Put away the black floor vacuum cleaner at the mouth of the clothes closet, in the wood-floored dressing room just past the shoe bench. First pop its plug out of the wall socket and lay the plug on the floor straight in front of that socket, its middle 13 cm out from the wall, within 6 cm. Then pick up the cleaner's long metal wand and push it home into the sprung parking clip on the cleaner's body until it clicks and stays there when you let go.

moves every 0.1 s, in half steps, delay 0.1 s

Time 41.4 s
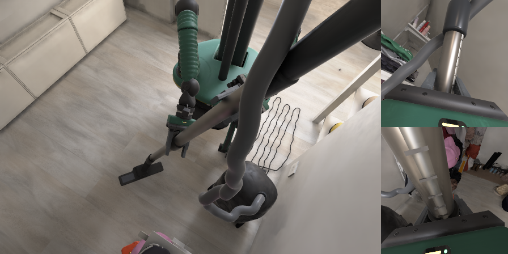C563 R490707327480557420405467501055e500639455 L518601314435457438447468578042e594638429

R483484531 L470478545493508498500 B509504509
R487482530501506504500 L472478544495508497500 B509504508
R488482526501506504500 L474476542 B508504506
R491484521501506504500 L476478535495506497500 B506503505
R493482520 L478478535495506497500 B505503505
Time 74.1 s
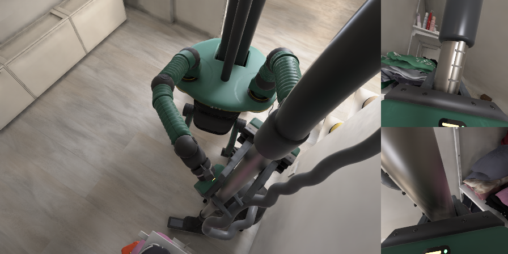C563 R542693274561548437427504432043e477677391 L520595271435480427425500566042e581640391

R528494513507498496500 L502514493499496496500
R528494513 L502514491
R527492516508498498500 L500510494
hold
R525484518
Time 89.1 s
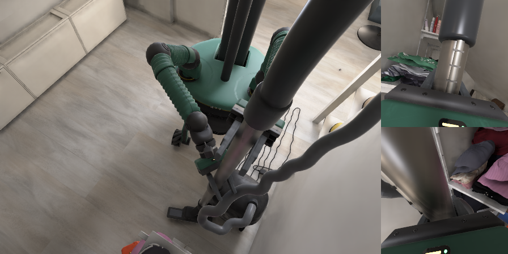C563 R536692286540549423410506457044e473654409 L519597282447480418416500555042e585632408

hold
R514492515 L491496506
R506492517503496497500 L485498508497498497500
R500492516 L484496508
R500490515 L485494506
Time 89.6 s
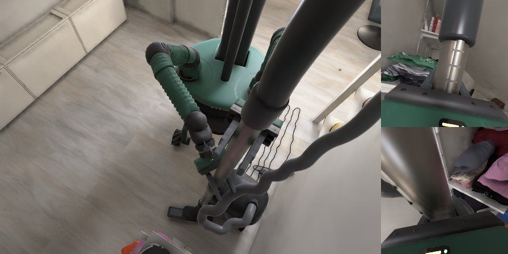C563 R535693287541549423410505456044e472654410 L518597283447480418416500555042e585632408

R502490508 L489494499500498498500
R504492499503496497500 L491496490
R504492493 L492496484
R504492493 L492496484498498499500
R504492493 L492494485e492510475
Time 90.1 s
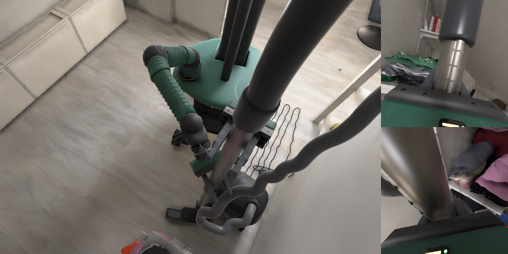C563 R532693284541549423411505455043e470657408 L514597280447480417416500554042e582634405

R504490493503498497490 L492492485e493512471
R508492492 L497494482e489514472
R512492491 L500494484e485516475
R516490490503498495500 L502492483e486516479
R520490491 L506492482e486514479
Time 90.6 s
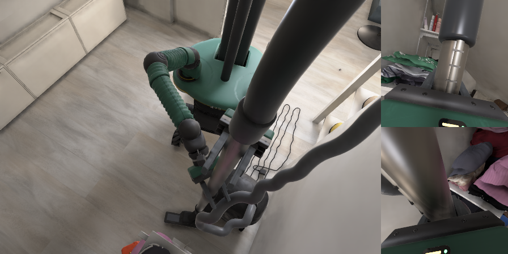C563 R530693279541550423411504455043e471661404 L513598275448480417415500553042e580636399

R520490491 L506492482e486516479
R520490491 L506492484e488518478
R520490491 L506492482e488520476
R520490491 L506492482e488520476
R520490491 L508492482e488520476
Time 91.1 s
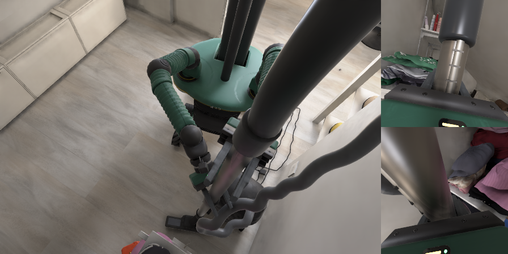C563 R532693274541549423411504455043e474665399 L514597270448480417415501553042e578639394

R520490491 L508492482e487522474
R520488491 L508492482e489524474
R520488491 L508490482e491526471
R520488491 L508490482e490528470
R521490493 L506492484e491528471
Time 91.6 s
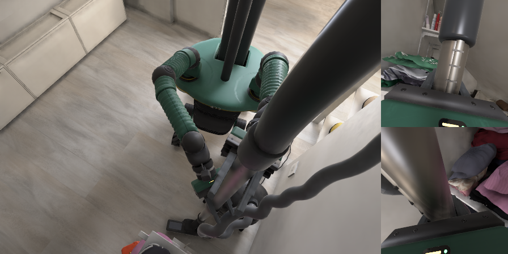C563 R533693268541549423411504455043e479669394 L516598264447481417415501553042e576642388

R518490499 L504492493e493522481
Le495514489
hold
hold
hold
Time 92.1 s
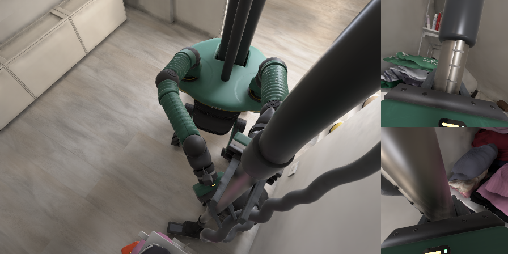C563 R534693265541549423411504455043e482671392 L516598261448481417415501553042e575645385

hold
L501492504
hold
R518490512503496497500 L505492503500498500500
R521490511503492497500 L512492499498494500500
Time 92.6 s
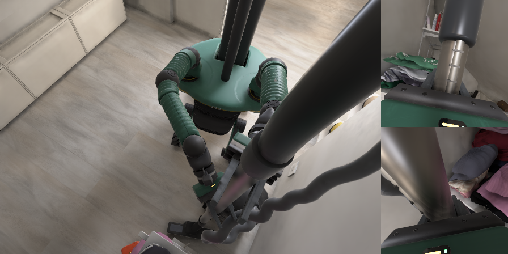C563 R534693265541549423411504455043e482671392 L516597261448480417415501553042e575645385

R525490508503490497500 L516492498498492500500
R525490508503490497500 L516492498498492500500
R523490509503492497500 L516492498498492500500
R523490509503492497500 L516492498498492500500
R524490512503492497500 L516492500
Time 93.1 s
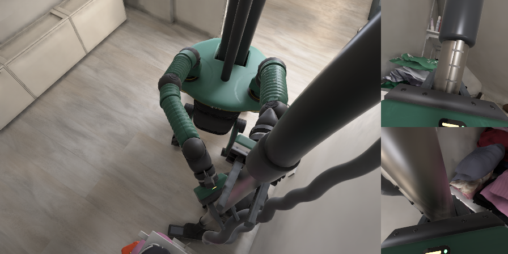C563 R536693264545549426414503450043e484674389 L519597259452480414413500549042e574645385

R523490519 L514492507500496500500
R520490522 L511492512
R520490522 L508492515
R520490522 L509494512
R522490523 L509494512
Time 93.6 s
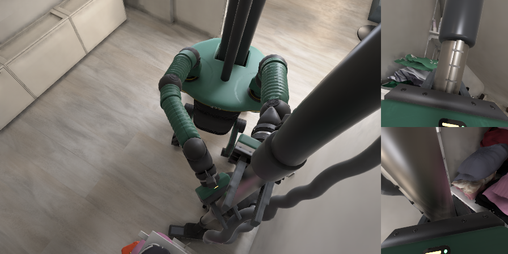C563 R538693265547549427415503448043e484675389 L522597260455479413411500546042e575643388

R523492525505498495500 L511494512
R525492527 L512496514
R527492526 L511496512
R527492526 L510498508
hold
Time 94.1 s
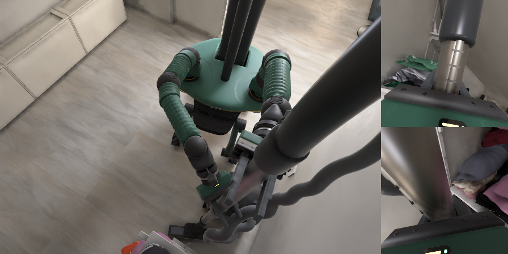C563 R539693267547549427415502447043e483673390 L523597262455478413411500546042e577641391

R526494522506498492500
R528494522 L503500503501498496500
R529494524 L505500503503498495500
R529494524506500492500
R531494523506500492500
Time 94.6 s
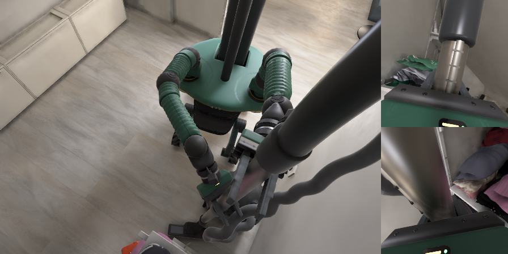C563 R539693268547550427415503447043e482673391 L524597262456479413411499546042e577640391

R533494523 L503500503500500494500
R535494522506498492500
R535494522 L502500501
R537494524 L502500501502500493500
R537494524506500492500
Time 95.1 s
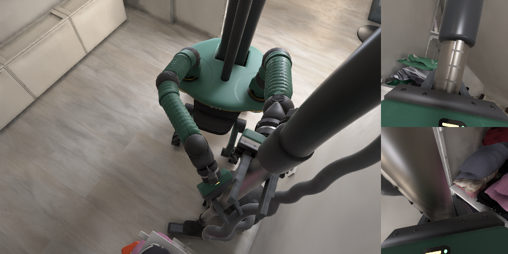C563 R540693268547550427415504447044e482672391 L524597263455480413411499546042e578640392

R537494524506500492500 L500500502
R537494522 L499500502500498492500
hold
R536494520
hold
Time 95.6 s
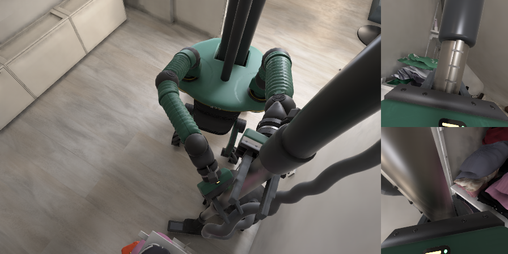C563 R540693269548550428415505447044e481672391 L525597263455481413411498546042e577640392

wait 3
R534494518
R532494519 L497498503499498494500
R529494517
R529494517 L497498505
R527494516503500497500 L497498505497500497500
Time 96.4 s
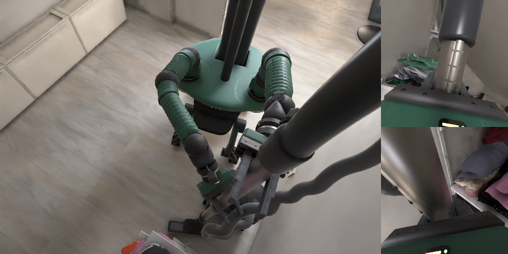C563 R540693269548550428415505447044e481672391 L524597263455481413411499546042e577640392

R525494516 L500498506
R522494515 L499496504
R520492513 L499496504
R520494513501500498500 L499496504498498499500
L503496503
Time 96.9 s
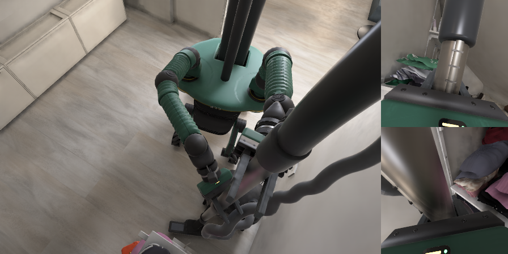C563 R540693269548550428415505448044e481672391 L524597263454481413412499547042e578640392

R523492511 L508494500
R527492508 L510494498
R529492507 L512496497
R529494509 L512496497
R532492510 L512496497
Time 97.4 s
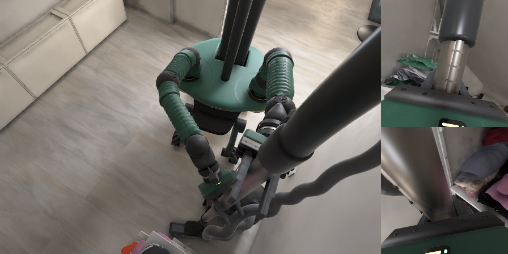C563 R541693268547549427415504448044e482673391 L525597262454480414412499547042e579640391

R532492510 L510496498
R534492510 L509496496
R534492510 L511496495499496496500
R535492509505498497500 L511496495
R536494511 L510496498
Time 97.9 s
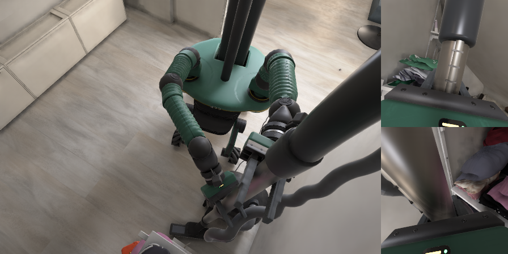C563 R543693266547549427415504448044e486674389 L527597261454480413412499547042e579640390

R535494514 L508498500
R534494518 L506498500
R532494521 L505498503
R531494523
R527494524 L498498507
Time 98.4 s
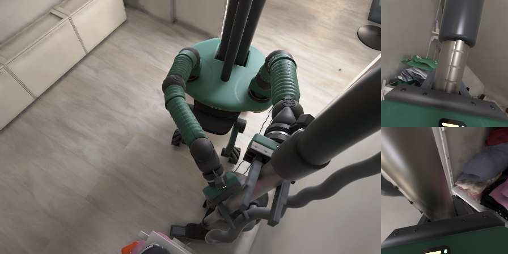C563 R544693265547550427415503447044e488675388 L529597260455479413411498546042e580640390

R523494525 L492498508
R519494526 L490498509
R519494526 L489498507
R519494526 L493498506
R517494525 L493498506
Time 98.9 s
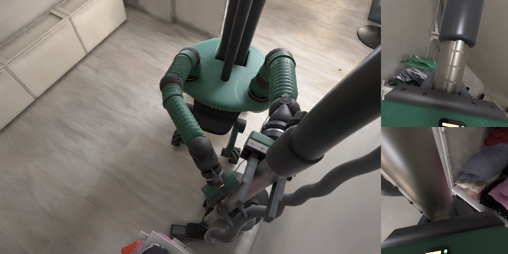C563 R543693267548549427415504447044e485674389 L527597261455480413411499546042e579640391

R515494525 L493498506
R513494526 L493498506
R513494526 L495498505
R512494524 L497498505
R514494521 L499498502
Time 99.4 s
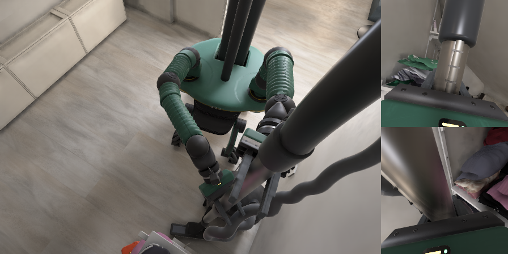C563 R541693268548549428415504447044e483673390 L525597263455480413411500546042e579640392

R516494521503500497500
L504498501
hold
hold
R519492516503498497500 L506496499500496498500
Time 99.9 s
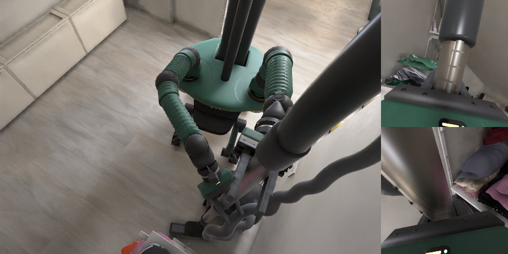C563 R540693269548549428415504447044e481673391 L524597264455480413411500546042e578639393

R519490516503494497500 L505494497500492498500
R516488514503494497500 L505492495500490498500
R516486513503494497500 L501488498498492499500
hold
hold
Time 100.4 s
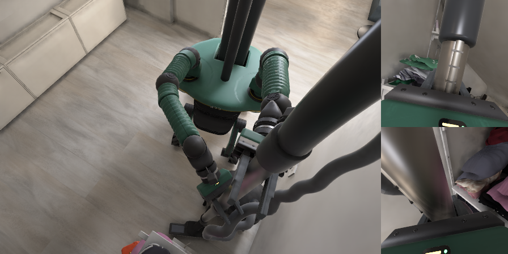C563 R540692269551549429417504444043e482674390 L524597262458481411410499543042e575641392

R518490514503498497500
hold
hold
hold
R516480514e510488499 L503482503e491500490
R516464514e510472499 L503466503e492484492
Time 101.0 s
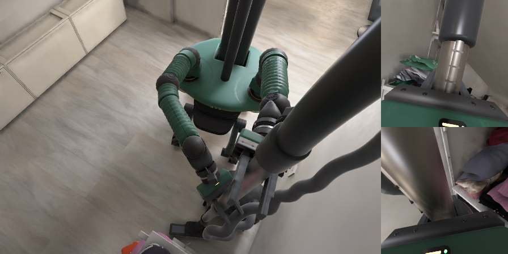C563 R540692268551549429418504443043e482675390 L524597262458480411409500542042e575641392

R518448514e510460498 L503450505e489470490
R519442516e509458496 L503442505498496499500e489466490
R516444514e507458496 L503446503e491466490
R516456514e503462497 L505458503e497464495
R518470514e504476499 L505472505e504478499
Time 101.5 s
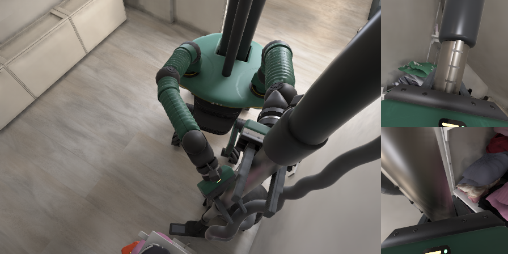C563 R540681268551550430418504443043e483665390 L524586262459480411409500542042e574632391

R517484516e504492499 Le501494498
Re506500500 Le495506497
Le491510496
Le491508496
Le491508496
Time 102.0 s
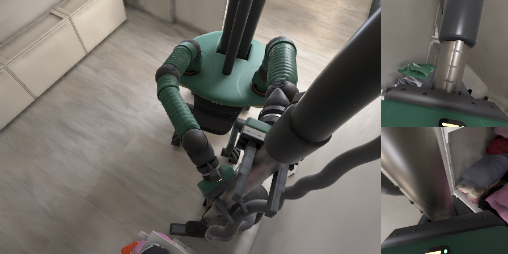C563 R540680268551550430418504443043e483662390 L524584262459480411409500542042e576628392

Le491508496
Le491508498
R519492516 L508496506e496506501
R519498518 L508502506e500502502
R519502518 L508506506e507502502
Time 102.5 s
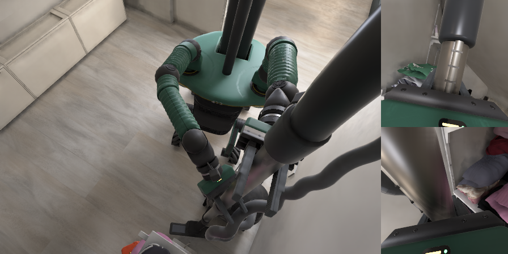C563 R540680268551550430418503443043e482662390 L524585262458479411409500542042e576628392

R519504518 L507508504e509500502
R519504518 L509508504e511500501
R521504517 L509510504e512500499
R521506517 L507514504501498498500e499502504
R521506517 L505514505e481502513
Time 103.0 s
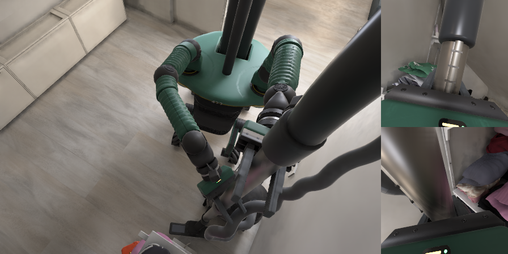C563 R540683268551550430418503442043e481663390 L524587262459479411409500542042e581627392

R520508520 L504514509e475502517
R520506520 L502514510e479502516
R521508517 L502514508e485504512
R521508517 L502514508e488502509
R519508518 L500514506e489504507
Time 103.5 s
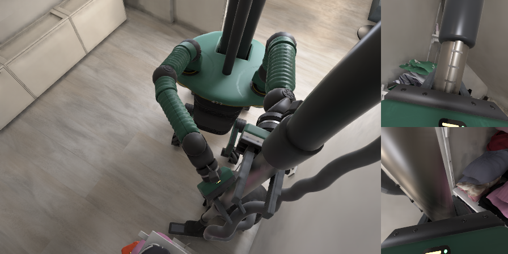C563 R541687269551549430418503442043e480664390 L525591262459479411409499542042e576626395

R519506518 L500512506e491504504
R519506518 L500512506e491504504
R519506516 L499512504e495506503
R519506516 L497512505e494506501
R519506516 L499512504e490504502
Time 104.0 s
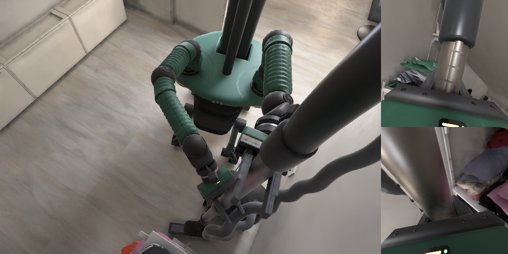C563 R541690269551549429418503443043e478665390 L525594262459479411409499542042e574626397

R519506516 L497510505e492504502
R519504516 L497510505e492504500
R519506516 L499510502e494506500
R519504516 L499510502e493506498
R519502516 L499506502500496498500e493506498
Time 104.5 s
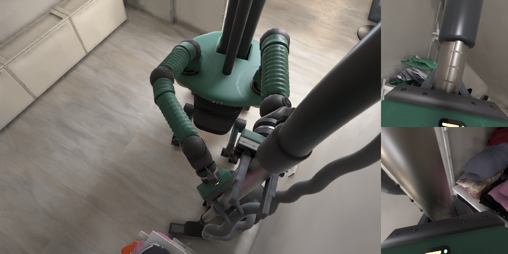C563 R541693269551549429418503443043e477666390 L525598263459479411409499542042e572626398

Le493506496
L499506494500498498500
hold
hold
hold
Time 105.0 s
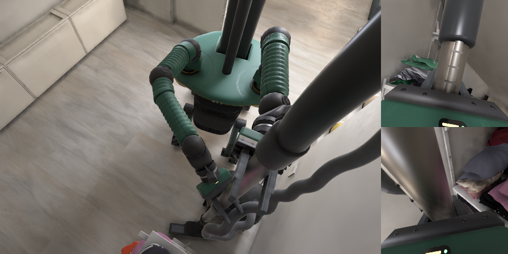C563 R541693270552548429418503442043e477666390 L525598264459480411409500542042e573626399

R515502511507500496507 L500504494500498498508
R512502514507500496512 L501510498500498498513
R508502515 L500508500
R498506509504502501516 L502500501498498500516
R500506508 L505498505
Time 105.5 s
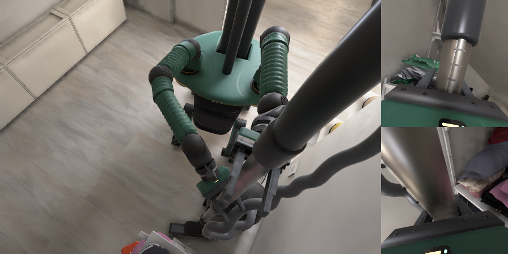C563 R541693271553549430418506443062e476665391 L525599264459480411409500541062e572626399

R501506510 L507500511500500500500
Le513496501
R508506506 L506498500e519498493
Le520498491
Le518498491
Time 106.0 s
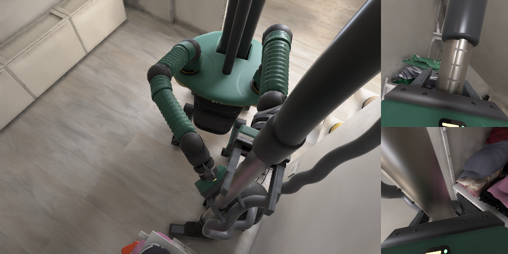C563 R539692272552549430418506443071e475665392 L525599265460480411409500541071e574625401

R507506504502498501506 L504498501500500500506e519498493
R506506507 L506500507e515496500
R507506511 L509500512
R503506512500500500500 L508498516
R501506512 L510498516
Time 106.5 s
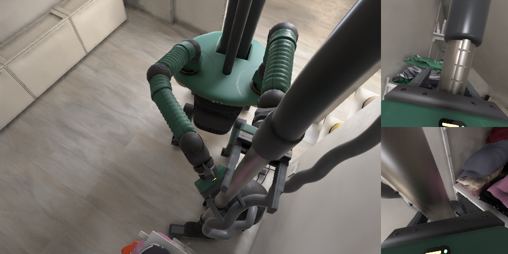C563 R539692273552549430418506443076e474664392 L526599267460480411409500541077e578623401

hold
L505498503
hold
hold
hold
R502500514502498501493 L501498498500500500496
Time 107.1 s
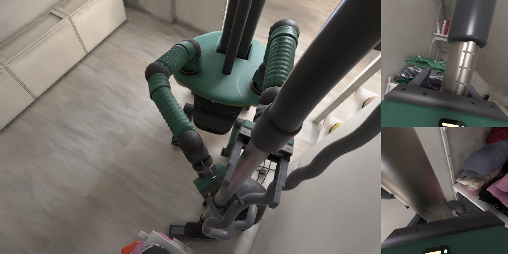C563 R538692274552549430418506443076e473664393 L527599269460480411409500541077e579622403

R493494522502498501485 L499498496500500500493
R488490526
R489486528 L500498498498500500497
R482480536 L499498496
R474472542 L499498494500500500496
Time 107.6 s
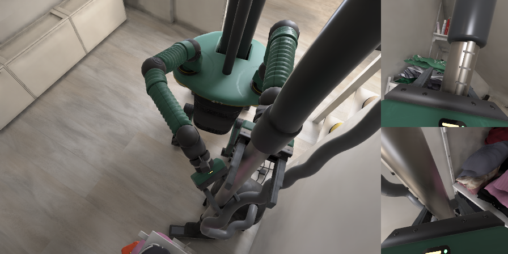C563 R536690278552550430418506443061e469661397 L527599268460480411409500541068e579623403

R468470545
R468468545 L501498498498500500496
R469466547 L500496500
R470468545 L501498498
R480480528
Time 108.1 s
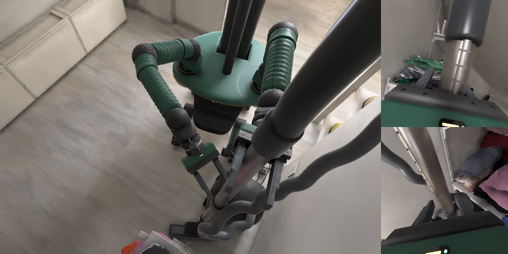C563 R527682290552550430418506443061e459654408 L526599267460479411409500541060e578623402

hold
L502498500
R502500501500500500500
hold
hold
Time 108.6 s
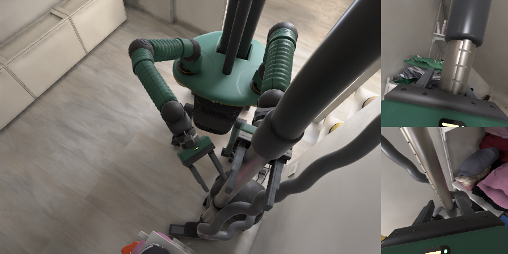C563 R525680293552550431418506443061e457653411 L526599267460480411409500541060e578623401

hold
hold
hold
R502498501
hold
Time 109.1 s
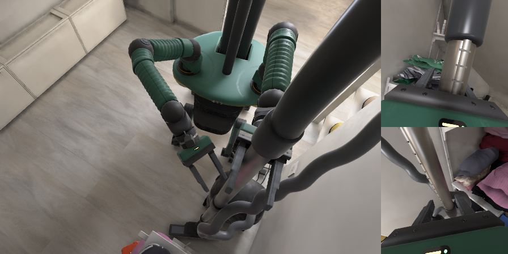C563 R525680293552550431418506443061e457653411 L526599267460480411409500541060e578623401

hold
hold
hold
R523530517503496503493e503494503 L501498496500502500486
R544564534504492507487 L499498490
R552578542506492507500 L499498488
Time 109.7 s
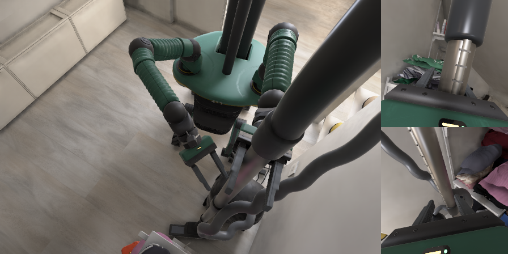C563 R528685296553551432419506441053e457652411 L526599266459480411409500541052e578624401

R550580543506492507494 L499498488500500500460
R550578543506490507500 L499496490498500500460
R552578542506490507494 L501496489498500500490
R553578544506490509500 L501498487498500500490
R551578545506490509494 L503498487498500500490
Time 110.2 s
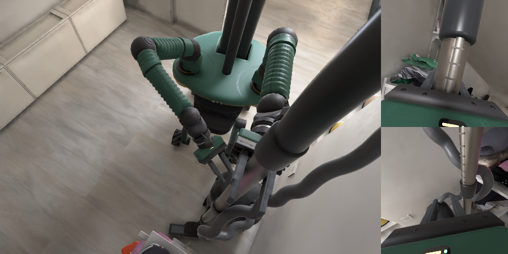C563 R541707307555558439424504435036e460650411 L525599263459480411409500541042e578625397

R550578543508490506500
R552578542506492507494
R552578542506492509500
R553576544506490509494
R551578545506490509500 L508500500
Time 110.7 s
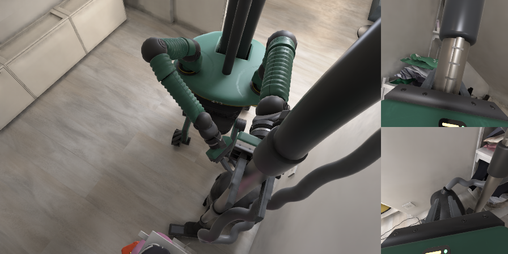C563 R554729318555565448430503429018e471646406 L524599261460481411409500541042e577626395

R550576543506492509494 L508504500
R550576543506492509500 L508508498
R550578543506492509496e586502474 L507512496
R550578543506492509500e580512473 L505516497
R548580543506492509494e580520473 L505520495
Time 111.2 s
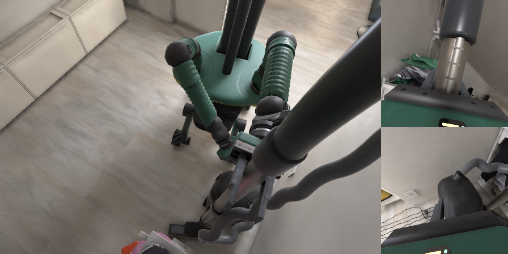C563 R568751330555571456436502423006e492644399 L524599261460481411409500541042e577627395

R548578541506490507500e581524477 L504524493
R545572538506492507500e574528481 L504528491
R529544524503496505500e545518489
R510514508e516506498
hold
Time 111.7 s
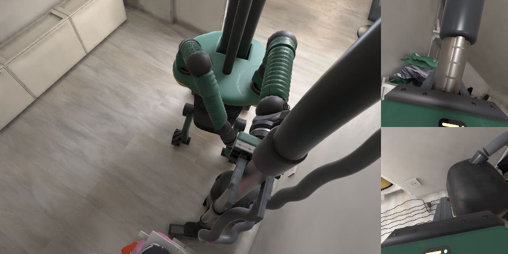C563 R578768339554576463441502419000e511650393 L524599261459481411409499542042e577627394

hold
R500498500 L502518491
L502512493
L503506495
L501500498
L502494500
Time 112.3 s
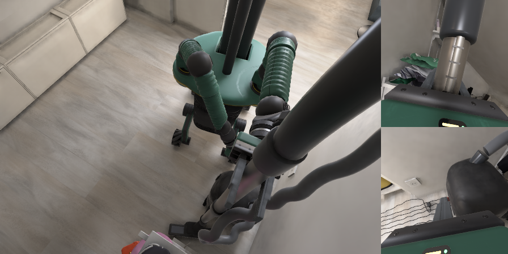C563 R578768339554576463441502419000e511650394 L524599261459481411409499542042e577627394

L502488501
hold
hold
hold
hold
